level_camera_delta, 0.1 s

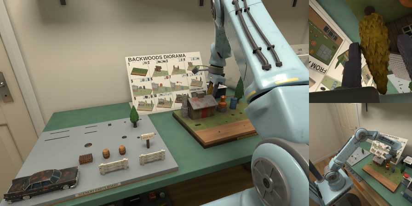R 258 267 760, -18 98 -1, 6 0 -100, 42. Base. Camera 370, -1 39 92, 100 3 0

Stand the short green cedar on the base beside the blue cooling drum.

R500496502
